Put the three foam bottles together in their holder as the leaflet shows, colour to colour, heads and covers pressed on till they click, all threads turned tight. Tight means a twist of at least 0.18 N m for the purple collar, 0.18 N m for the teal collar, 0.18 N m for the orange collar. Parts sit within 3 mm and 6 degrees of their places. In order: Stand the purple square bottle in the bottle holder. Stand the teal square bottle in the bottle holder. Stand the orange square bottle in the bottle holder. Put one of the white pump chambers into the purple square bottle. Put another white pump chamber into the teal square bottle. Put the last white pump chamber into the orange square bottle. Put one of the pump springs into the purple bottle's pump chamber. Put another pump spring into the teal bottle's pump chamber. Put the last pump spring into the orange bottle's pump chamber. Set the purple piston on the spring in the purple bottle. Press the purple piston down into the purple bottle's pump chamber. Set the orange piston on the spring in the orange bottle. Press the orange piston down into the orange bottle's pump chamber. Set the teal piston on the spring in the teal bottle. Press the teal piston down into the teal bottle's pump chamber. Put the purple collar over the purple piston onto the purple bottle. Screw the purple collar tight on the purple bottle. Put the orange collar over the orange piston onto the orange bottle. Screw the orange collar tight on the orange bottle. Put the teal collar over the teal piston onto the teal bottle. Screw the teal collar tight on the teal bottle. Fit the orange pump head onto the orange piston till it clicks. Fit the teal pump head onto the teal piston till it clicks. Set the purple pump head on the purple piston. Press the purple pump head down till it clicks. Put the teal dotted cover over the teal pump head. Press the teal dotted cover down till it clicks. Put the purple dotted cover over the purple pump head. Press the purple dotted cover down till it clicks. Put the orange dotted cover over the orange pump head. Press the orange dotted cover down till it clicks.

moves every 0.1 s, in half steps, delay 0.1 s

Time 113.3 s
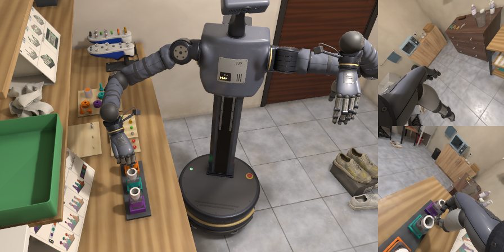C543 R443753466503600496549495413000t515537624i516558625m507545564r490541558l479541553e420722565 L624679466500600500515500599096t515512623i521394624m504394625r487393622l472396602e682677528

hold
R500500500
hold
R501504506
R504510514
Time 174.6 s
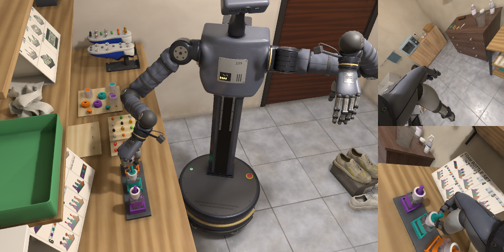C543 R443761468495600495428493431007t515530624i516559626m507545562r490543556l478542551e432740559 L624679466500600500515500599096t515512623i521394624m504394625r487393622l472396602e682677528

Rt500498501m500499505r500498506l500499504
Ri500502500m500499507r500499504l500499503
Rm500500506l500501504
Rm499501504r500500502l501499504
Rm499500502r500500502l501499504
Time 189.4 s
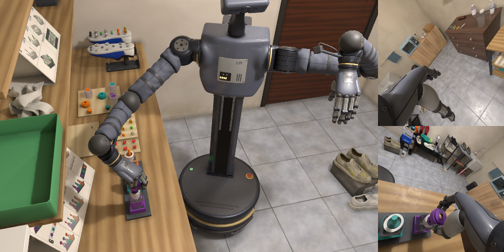C543 R450754443500600500596500473039t515519624i524573625m507573625r490543556l478542551e438719523 L624678466500600500515500599096t515512623i521394624m504394625r487393622l472396602e682677528

R501524498
R500518500
R499510502
hold
hold
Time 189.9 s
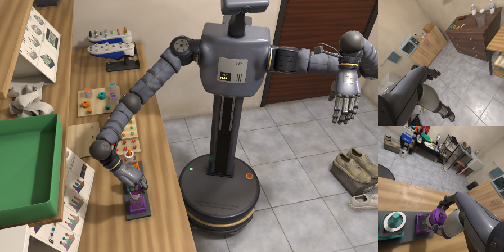C543 R450761444500600500596500472039t515519624i524573625m507573625r490543556l478542551e439721523 L624679466500600500515500599096t515512623i521394624m504394625r487393622l472396602e682677528

R500502500502500507500
R500506500504500514500
R500510500503500513500
R500512500502502507500
R497510500500510497500t503524495
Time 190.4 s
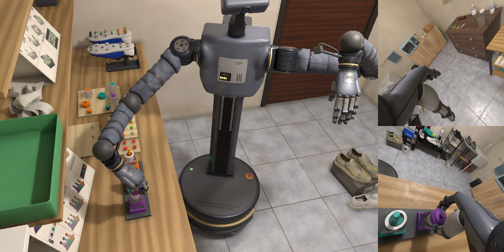C543 R450762444494600502596507473039t515519624i524573625m507573625r490543556l478542551e439721523 L624679466500600500515500599096t515512623i521394624m504394625r487393622l472396602e682677528

R494508501498516490500
R496508502496522489500
R496510502496528492500
R496512502498532493500
R497514503500532497500
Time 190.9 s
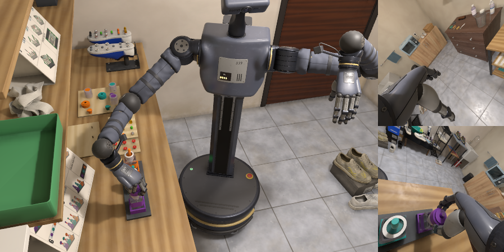C543 R449763444499600500590501457039t514519624i524573625m507573625r490543556l478542551e437724527 L624678466500600500515500599096t515512623i521394624m504394625r487393622l472396602e682677528

R499514502500528500500
R499514502501520498500
R497514500501512498500t506524495
hold
hold
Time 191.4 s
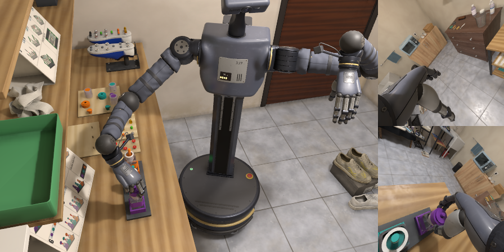C543 R449764443500600500579500439039t513519624i524573625m507574625r490543556l478542551e435727533 L625679466500600500515500599096t515512623i521394624m504394625r487393622l472396602e682677528

R497512503501508498500
R497512503501516498500
R497512503500524500500e488506524
R499512502500530500500
R499508502500532497500
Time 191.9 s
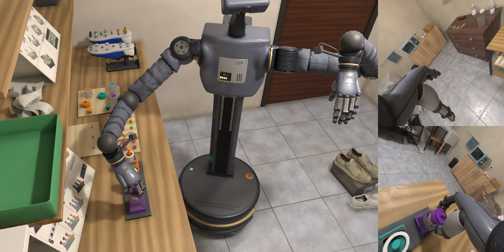C543 R449764444499600500572501430039t515519624i524573625m507573625r490543556l478542551e434728535 L625679466500600500515500599096t515512623i521394624m504394625r487393622l472396602e682677528

R499502502498532499500
R499502502500532500500
R499502502500530500500
R499502502500524500500
R499502502502518501500
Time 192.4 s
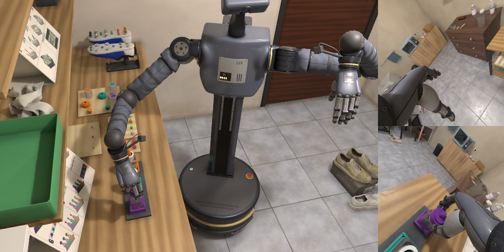C543 R449765444500600499548499412039t516518625i524573625m507573625r490543556l478542551e432730541 L624679466500600500515500599096t515512623i521394624m504394625r487393622l472396602e682677528

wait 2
R500502500500500500500
hold
Rt502518496i498491498m500491497
Rt500506499i499497499m500497499
Rt500499500i500501500m500501500
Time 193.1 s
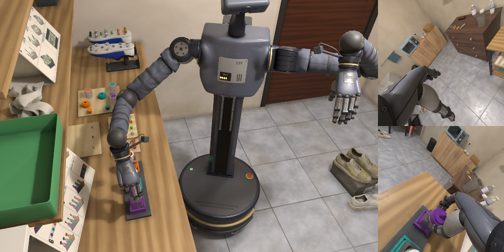C543 R449765444500600500541500409041t516518625i524573625m507574625r490543556l478542551e432731542 L624679466500600500515500599096t515512623i521394624m504394625r487393622l472396602e682677528

Rt500498500i500502500m500502500
Rt500497500i500503500m500503500
Rt500496500i500504500m500504500
Rt500495500i500506500m500506500r500498504l500498504
Rt499497500i500504500m500504500r500499503l500499503
Rt499499500r500498507l501498506
Rr500500504l501500503
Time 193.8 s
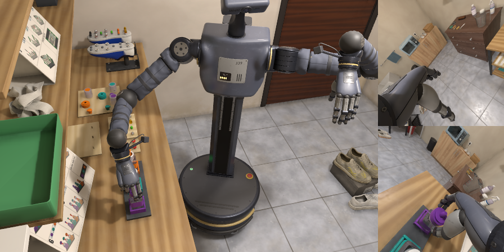C543 R449765444500600500541500409053t516512625i524580625m507580625r490542559l478540553e432731542 L624679466500600500515500599096t515512623i521394624m504394625r487393622l472396602e682677528

Rr500500504l500500503
Rt500501500r500500502l500500502
Rr500500502
hold
Rr500499501l500500501
Rr500499501
Re485478503
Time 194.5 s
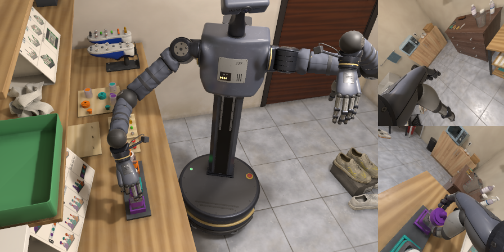C543 R449765444500600500541500409053t515513625i524581625m507581625r490541565l478540558e432731542 L624679466500600500515500599096t515512623i521394624m504394625r487393622l472396602e682677528

Rr500500501l501499501e472458503
Re469452503
Re473454501
Re477454499
Re480456499
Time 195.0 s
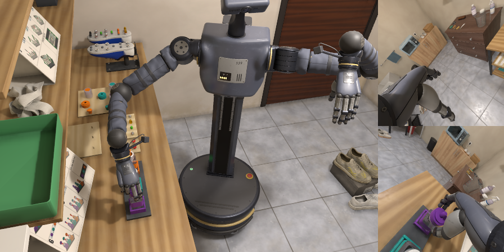C543 R449765444500600500541500409053t515513625i524581625m507581625r490540566l479539560e426721543 L624679466500600500515500599096t515512623i521394624m504394625r487393622l472396602e682677528

Re483456496
Re485458496
Re488460495
Re490462497
Re492462494
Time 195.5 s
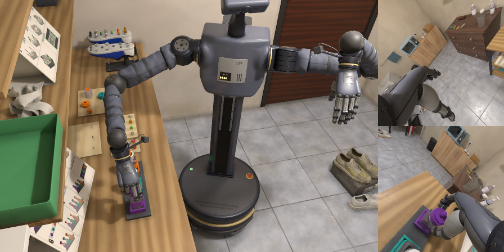C543 R449765444500600500541500409053t515513625i524581625m507581625r490540566l479539560e421709542 L624679466500600500515500599096t515512623i521394624m504394625r487393622l472396602e682677528

Re494462492
Re496464489
Re498466490
Re499464489
Re500464487
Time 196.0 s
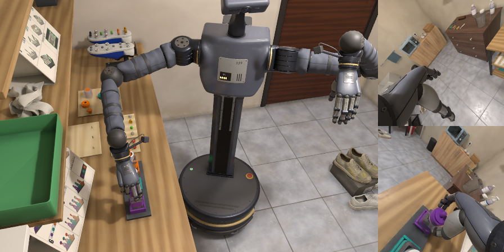C543 R449765444500600500541500409053t515513625i524581625m507581625r490540566l479539560e420699540 L624678466500600500515500599096t515512623i521394624m504394625r487393622l472396602e682676528

Re500462490
R500500500e502464488
Re502478491
hold
hold
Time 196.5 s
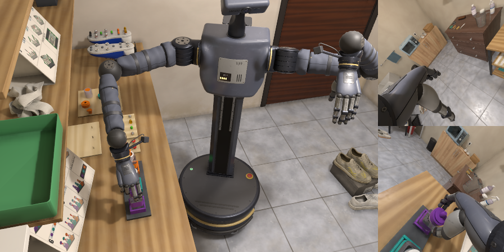C543 R449765444500600500541500409053t515513625i524581625m507581625r490540566l479539560e420690538 L624679466500600500515500599096t515512623i521394624m504394625r487393622l472396602e682677528

Rt500501500i500499500m499499500
Rt500505500i500495500m499495500
hold
Rt500505500i500495500m500495500
Rt500505500i500495500m500496500
Rt500499500m500496500
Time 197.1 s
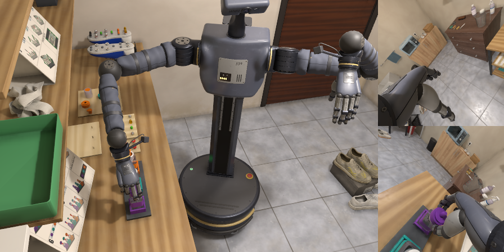C543 R449765444500600500541500409044t515517625i524576625m506576625r490540566l479539560e420690537 L624679466500600500515500599096t515512623i521394624m504394625r487393622l472396602e682677528

Rt500500499i499500500m501500500
Rt501518496i499493499m500494498r500500498l500500499
Rt503535491i498486497m500487496r500500497l500500497
Rt504542485i498479495m499481493l501500497
Ri498479494m499480493r500500497
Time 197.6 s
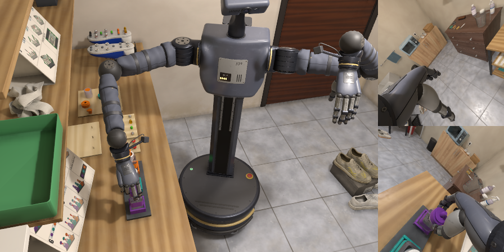C543 R449765444500600500541500409039t515520624i524574625m506574625r490540565l479539559e420690537 L624679466500600500515500599096t515512623i521394624m504394625r487393622l472396602e682677528

R499500502500516500500t504540484i497477493m499478492r500500497l501501497
R500500500502538501500t504540485
R500500500502552501500i497477494r500500497l500500498
R502500501500558500500r500500497l500500498e500498500 Le500498500
R500500500498560499500
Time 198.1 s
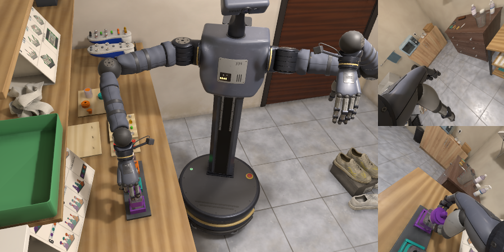C543 R449765444499600501518501402038t515520624i524574625m505573625r490540560l479540555e420687537 L624679466500600500515500599096t515512623i521394624m504394625r487393622l472396602e682677528

R498500499500562500500
R500500500500572500500t505541484m500480493r500501498l500501498
R500500500500588500500e523508459
R501500498500600500500
R500500497500604500500r499501499l500501499
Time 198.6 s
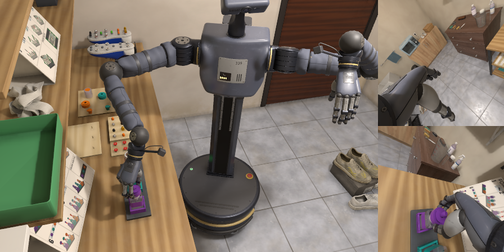C543 R449765444500600500453500412038t515520624i524573625m505573625r491541557l479541552e423690532 L624678466500600500515500599096t515512623i521394624m504394625r487393622l472396602e682677528

R498500499500606500500e557510425
R500500500502606501500
R500500500502598501500r500502499
R500500500502584501500
R500500500502558501500
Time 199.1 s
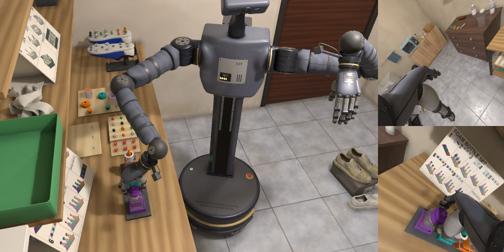C543 R449765444500600500401500488038t515520624i524573625m505573625r490542556l478541551e437694515 L624679466500600500515500599096t515512623i521394624m504394625r487393622l472396602e682677527

R502500501500526500500
hold
hold
R499500502500500500500
Rt505539485i497479494
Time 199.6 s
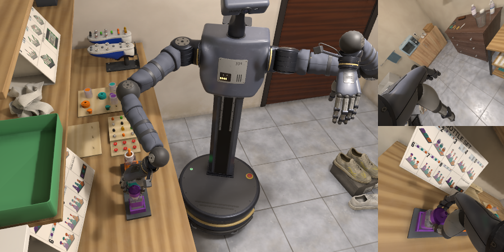C543 R449765444500600500401500515038t515520624i524573625m505573625r490543556l478542551e442696511 L624678466500600500515500599096t515512623i521394624m504394625r487393622l472396602e682677527

R498500499t502520495i498490498m500490497
Rt500499500i501500500m500500501
R500502500500482500500t500499500i500502500m500502500
R500502500500456500500t500498500i500503500m500503500e474486522
R499500502500432500500t500498500i500504500m500504500
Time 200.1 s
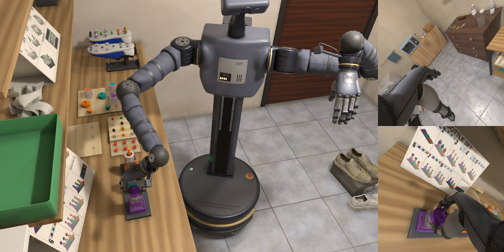C543 R449766444500600500400500510042t515517624i525575625m505574626r490543556l478542551e441696511 L624679466500600500515500599096t515512623i521394624m504394625r487393622l472396602e682677527

R499500502500414500500t500492500i500507500m500508500r500498502l500499502
R499502502500404500500t500493500i500504500m501507500r500499504l500499503e442482561
R500500500500402500500t500497500m501503500r500498507l501498506
R502498501500402500500m501499500l500500504
R500498500500400497500t500502500r500499503l500500502e456486565
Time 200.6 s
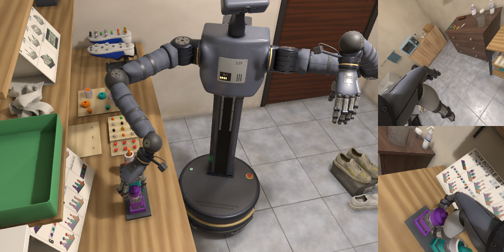C543 R449766444499600501424500435056t515510624i524581625m506583626r490542560l478540554e427692525 L624679466500600500515500599096t515512623i521394624m504394625r487393622l472396602e682677528

R500500500500408497500r500500502l500500502
R500498500498420499500r500500502e480484533
R500500500498428499500
R498498499498436499500r500500502l500500502e494484511 Le500500500
R497500500500444500500
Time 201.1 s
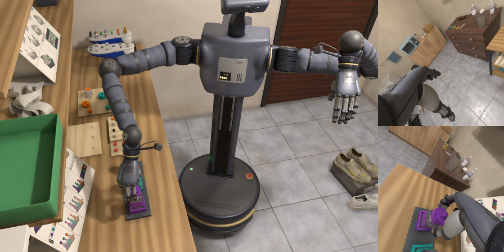C543 R449766444500600501496501400054t515512624i524581625m506581626r490541564l478540558e420688537 L624678466500600500515500599096t515512623i521394624m504394625r487393622l472396602e682677528

R498498499500446500500l501500501
R498500499500446500500e501526498
R500500500500442500500l501499500e503548500
R500500503500438500500e507558495
R500500500498436499500e515556481
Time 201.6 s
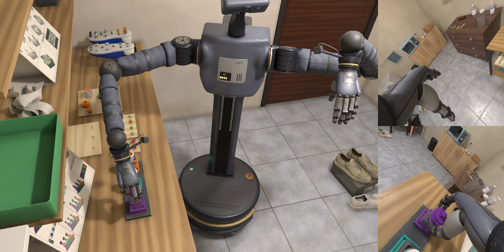C543 R449766444499600501547501412054t515512624i524581625m506581626r490541566l479539559e420692537 L624678466500600500515500599096t515512623i521394624m504394625r487393622l472396602e682676528

R500500500498434499500
R502500501500438500500
R503500500500462500500
R500500500500486500500
hold
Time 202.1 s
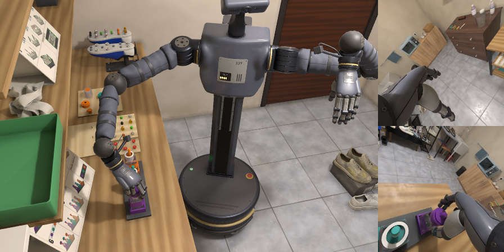C543 R449766444500600500585500447054t515512624i524581625m506581626r490541566l479539559e425701530 L624679466500600500515500599096t515512623i521394624m504394625r487393622l472396602e682677528

hold
R500500500
hold
Rt500505500i499495500m500495500
hold
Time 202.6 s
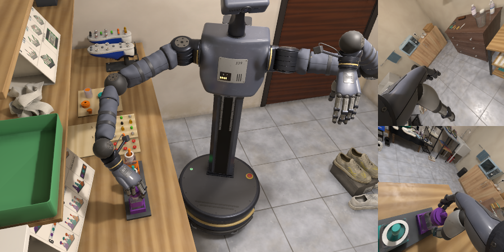C543 R449766444500600500586500448054t515512624i524581625m506581626r490541566l479539559e426701530 L624679466500600500515500599096t515512623i521394624m504394625r487393622l472396602e682677528

Rt500505500i500495500m500495500
Rt500504500i500495500m500495500
Rt500504500i500495500m500495500
Rt501500500i500499500m500499500
Rt501516497i499493499m500493498r500500499l500500499
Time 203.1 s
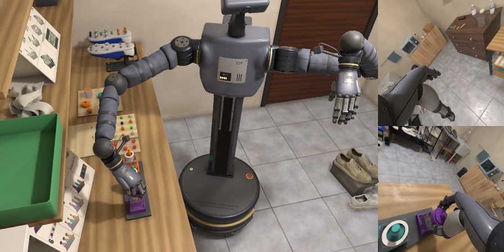C543 R449766444500600500586500448042t515517625i524574626m506574626r490541566l479539559e426701530 L624679466500600500515500599096t515512623i521394624m504394625r487393622l472396602e682677528

Rt503532491i499486497m500486495r500500497l500500498
Rt504542484i498479494m499480492l501500497
Rt504540485r500500497
R500500500500514500500t504541484i497477493m499478491r500500497l501501497
R500500500500542500500m500478492
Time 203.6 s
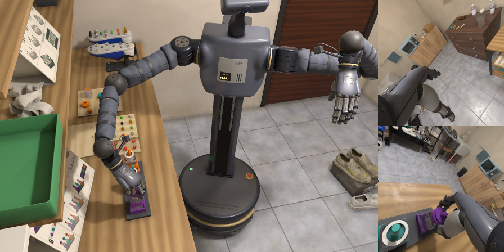C543 R449766444500600500585500447038t515521624i524574625m505573625r490541562l479539556e426701530 L624679466500600500515500599096t515512623i521394624m504394625r487393622l472396602e682677528

R500498500500560500500r500500497l500500498e474476538
R499498502499564502500r500500497l500500498
R499500502500564500500
R500500500500562500500
R500500500500560500500t504541484r499501498l500501499e495470503
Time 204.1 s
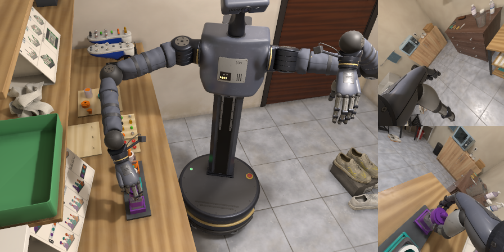C543 R449766444500600500544500410038t515520624i524573625m505573625r491540558l479540553e420696538 L624679466500600500515500599096t515512623i521394624m504394625r487393622l472396602e682677528

R502500501500560500500
R500500500500560500500
R500500500500566500500r500501499l500501499
R498500499500572500500e508504484
R498500499500578500500
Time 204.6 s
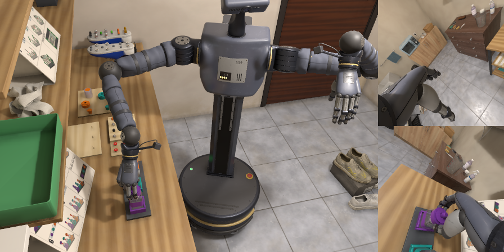C543 R449766444500600500487500401038t514520624i524573625m505573625r490542557l478541552e420692539 L624679466500600500515500599096t515512623i521394624m504394625r487393622l472396602e682676528

R498498499500588500500r500501499
R501500498500596500500e537508440
R501500498500598500500
R498498499502600501500
R500500500502600501500
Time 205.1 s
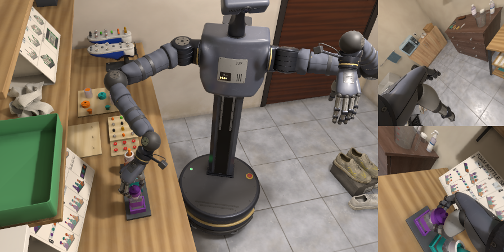C543 R449766444500600500417500445038t514520624i524573625m505573625r490543556l478541551e427695526 L624679466500600500515500599096t515512623i521394624m504394625r487393622l472396602e682677528

R500500500500594500500e561512436
R500500500500582500500
R500498500502560501500
R500500503502530501500
hold
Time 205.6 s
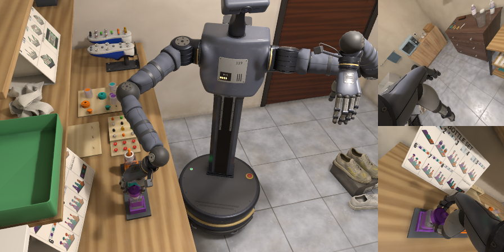C543 R449766444500600500401500512038t514520624i524573625m505573625r490543556l478541551e441699512 L624679466500600500515500599096t515512623i521394624m504394625r487393622l472396602e682677528

hold
hold
hold
R498502499t503526493i498486497m500486496
R498502499500496500500t500505500i500498500m500498500
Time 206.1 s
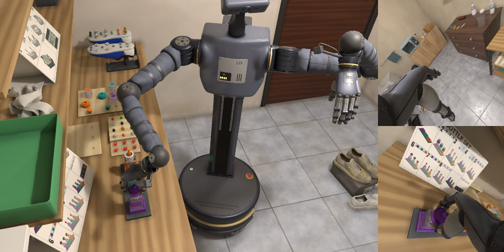C543 R449766444500600500401500515038t514520624i524573625m505573625r490543556l478541551e441699511 L624679466500600500515500599096t515512623i521394624m504394625r487393622l472396602e682677528

R500502500500472500500t500499500i500501500m500501500
R500500500500446500500t500498500i500503500m500502500
R499500502500424500500t500498500i500504500m500504500
R499500502500408500500t500494500i500506500m500506500r500499501l500499501e443480557
R500500500500402500500t500492500i500505500m500508500r500497503l501498503
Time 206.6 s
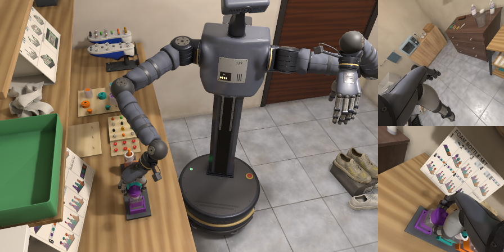C543 R449766444500600500405500470046t514516625i524577626m505577626r490543556l478541551e435698517 L624679466500600500515500599096t515512623i521394624m504394625r487393622l472396602e682677528

R502500501501402498500t501496500i499503500m501503500r500498506l501498505
R502500501500402497500t501500500l500499503e452484567
R500498500498402499500r500500503l500500502
R500498500498412499500r500500502l500500502
R500500500500422497500r500500502e483482530
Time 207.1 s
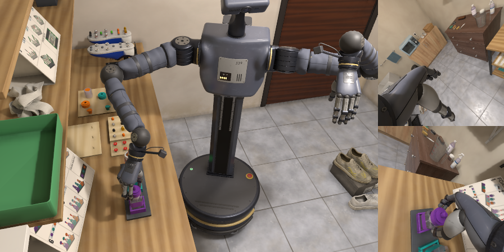C543 R449766444499600501467501406054t515512625i524581626m506581626r490540562l478539556e422693534 L624679466500600500515500599096t515512623i521394624m504394625r487393622l472396602e682677528

R498500499500428497500r500500502
R498498499498436499500r500500502l501500502
R498500499500442500500r500500502
R498500499500444500500r500500502
R498498499500442500500l500500501
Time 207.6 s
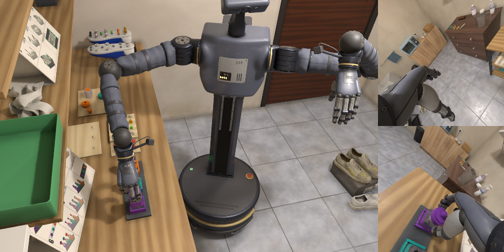C543 R449766444500600501528501404054t515512625i524581626m506581626r490540565l479539559e420691538 L624679466500600500515500599096t515512623i521394624m504394625r487393622l472396602e682677528

R500498500498438499500e508542494
R503500500498436499500e514556486
R502502501500434500500e523552475
R500500500500434500500
R500500500498454499500
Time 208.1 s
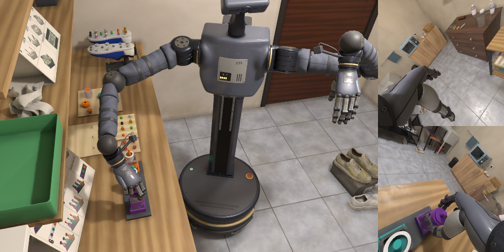C543 R449766444500600501577500436054t515512625i524581626m506581626r490540566l479539559e423701534 L624678466500600500515500599096t515512623i521394624m504394625r487393622l472396602e682677528

hold
R499500502499496502500
hold
R499500502t500502500i500498500m500497500
Rt500505500i500495500m500494500
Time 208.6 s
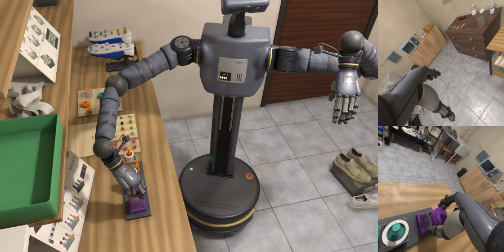C543 R449766444500600500586499448054t515512625i524581626m506581626r490540566l479539559e426704531 L624678466500600500515500599096t515512623i521394624m504394625r487393622l472396602e682677528

hold
Rt500505500i500495500m500494500
Rt500504500i500495500m500494500
Rt500499500i500495500m500499500
Rt500504500i500498500m500497499
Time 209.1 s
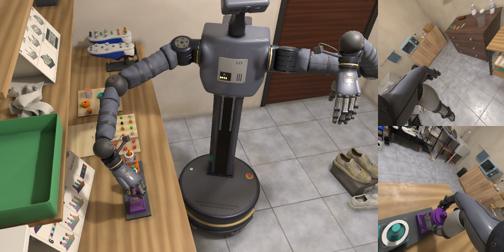C543 R449766444500600500586500448043t515516625i524574626m506574626r490540566l479539559e426704531 L624679466500600500515500599096t515512623i521394624m504394625r487393622l472396602e682677528

R500500500t501521495i499492498m500490496r500500498l500500499
Rt503537489i498485496m499483494r500500497l501500497
Rt504543484i498480494m499480492
Rt504541485i498479494m499479492r500500497l501501497
R500500500502520501500t504541484i498477493m500478491r500500497l501500498
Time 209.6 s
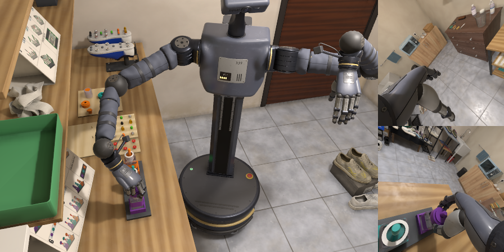C543 R449766444500600500586500448039t515520624i524574625m506573625r490540563l479539557e426704531 L624679466500600500515500599096t515512623i521394624m504394625r487393622l472396602e682677528

R500500500502546501500l500500498
R499498502500562500500i498477494r500500497l500500498
R499498502498566499500
R500498500498566499500i497478494r500501497l500501498
R500500500500566500500
